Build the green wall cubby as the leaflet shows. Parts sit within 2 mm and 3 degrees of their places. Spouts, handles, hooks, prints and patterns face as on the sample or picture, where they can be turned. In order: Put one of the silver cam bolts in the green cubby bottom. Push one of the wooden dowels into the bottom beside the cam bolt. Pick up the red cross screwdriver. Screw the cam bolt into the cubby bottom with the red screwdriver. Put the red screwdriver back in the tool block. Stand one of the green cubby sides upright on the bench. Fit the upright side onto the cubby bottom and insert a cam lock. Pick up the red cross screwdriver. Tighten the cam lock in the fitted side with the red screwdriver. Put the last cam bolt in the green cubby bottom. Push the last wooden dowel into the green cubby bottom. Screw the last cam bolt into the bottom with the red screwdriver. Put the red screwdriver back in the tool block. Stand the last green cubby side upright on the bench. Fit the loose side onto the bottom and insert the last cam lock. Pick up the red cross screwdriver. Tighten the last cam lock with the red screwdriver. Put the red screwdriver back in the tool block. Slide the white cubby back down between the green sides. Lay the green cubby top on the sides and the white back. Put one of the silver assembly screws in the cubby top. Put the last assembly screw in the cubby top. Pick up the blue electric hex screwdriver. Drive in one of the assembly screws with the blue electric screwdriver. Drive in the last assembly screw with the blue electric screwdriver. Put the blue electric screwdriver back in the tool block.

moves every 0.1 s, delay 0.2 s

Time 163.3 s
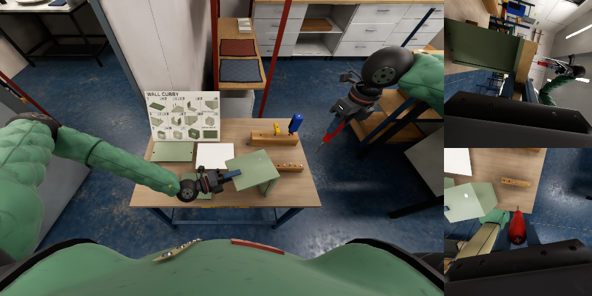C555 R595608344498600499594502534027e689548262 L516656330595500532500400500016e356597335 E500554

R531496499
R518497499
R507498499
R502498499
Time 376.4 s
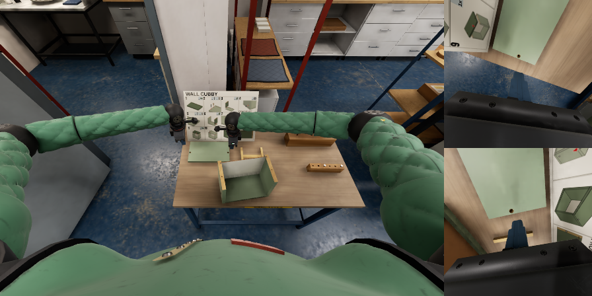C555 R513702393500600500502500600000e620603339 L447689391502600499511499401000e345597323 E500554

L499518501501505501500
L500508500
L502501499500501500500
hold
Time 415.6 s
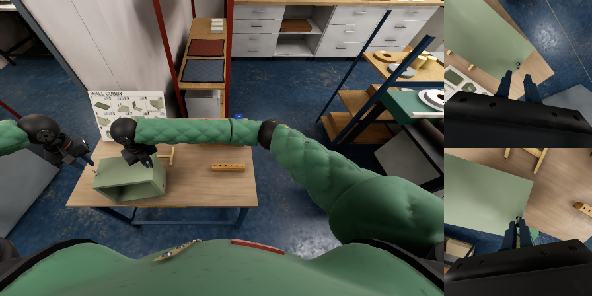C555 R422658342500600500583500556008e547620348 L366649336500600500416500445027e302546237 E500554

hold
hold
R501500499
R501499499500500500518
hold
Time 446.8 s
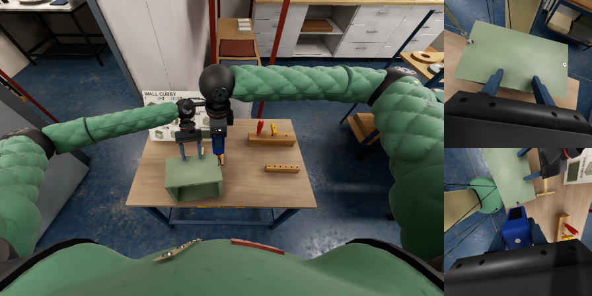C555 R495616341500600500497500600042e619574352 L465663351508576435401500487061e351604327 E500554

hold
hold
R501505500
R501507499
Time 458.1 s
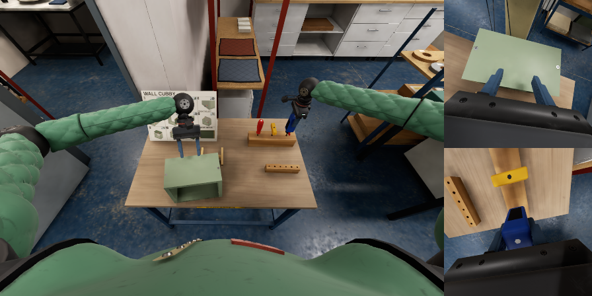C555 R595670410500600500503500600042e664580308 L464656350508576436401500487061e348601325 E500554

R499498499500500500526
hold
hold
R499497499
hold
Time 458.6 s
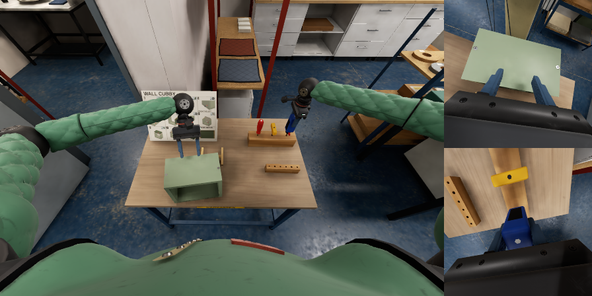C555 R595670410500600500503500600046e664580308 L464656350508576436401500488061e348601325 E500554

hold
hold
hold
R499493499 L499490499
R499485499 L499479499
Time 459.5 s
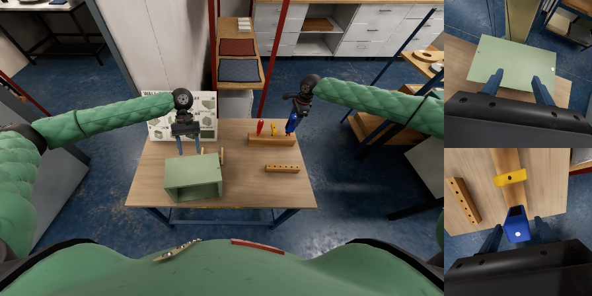C555 R595664410500600500503500600068e665578308 L464648350508576436401500487061e348598326 E500554

R498450499 L499488499
R498453499e499485506 L499496499
R499460499
R500470499
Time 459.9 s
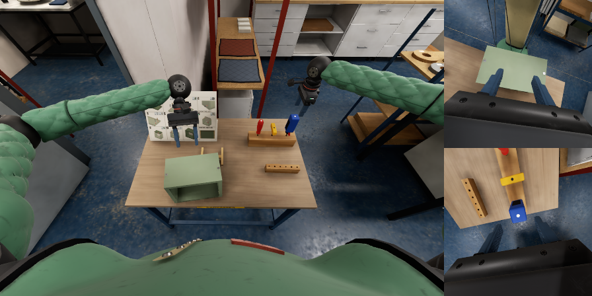C555 R595642410500600500503500600068e668569307 L464636350508577436401500487061e347593328 E500554

R499481499
R499491499
R499496499
hold
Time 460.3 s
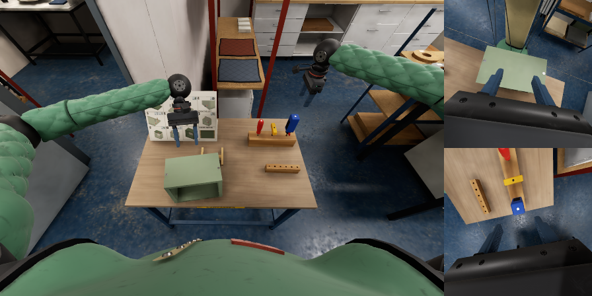C555 R595631410500600500503500600068e669566306 L465636350508576436401500487061e347593328 E500554

hold
hold
hold
hold
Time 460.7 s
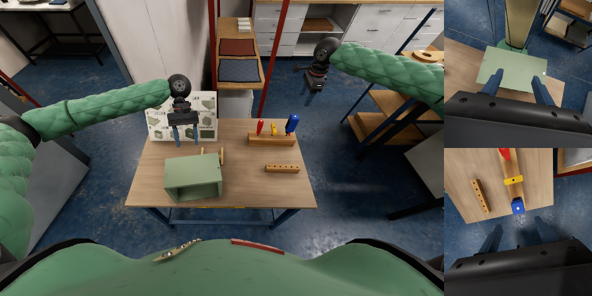C555 R595631410500600500503500600068e669566306 L464636350508576436401500488061e347593328 E500554

hold
hold
hold
hold
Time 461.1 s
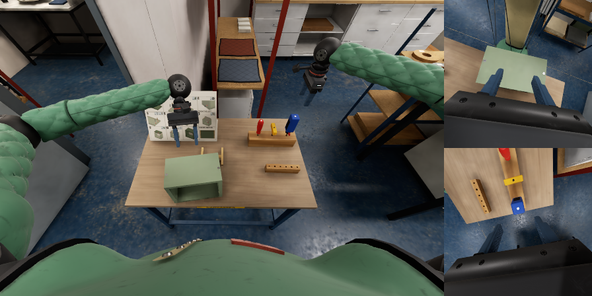C555 R595631410500600500503500600068e669566306 L464636350508576436401500488061e347593328 E500554

done
